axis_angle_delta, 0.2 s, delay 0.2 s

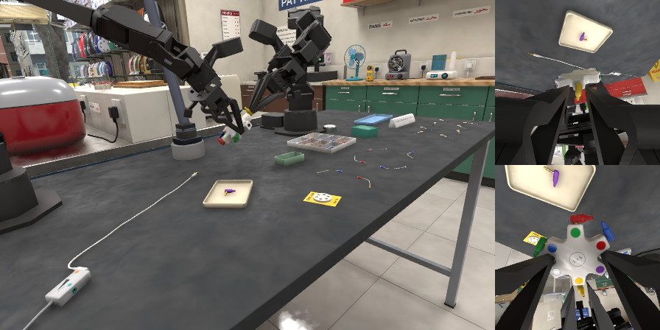R 325 -59 142, 16 61 -78, -94 33 6, 57. L 338 -18 174, -26 -72 -64, 88 -45 14, 20. Camera 796 -422 255, -73 60 -32, 65 76 -6

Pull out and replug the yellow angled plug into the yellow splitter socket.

right position: 2.2 -2.3 -1.2; rotation: -0.15 0.62 -0.77 18.9; gripper: 4.7
left position: 0.8 3.2 2.1; rotation: 0.74 -0.44 0.51 3.2
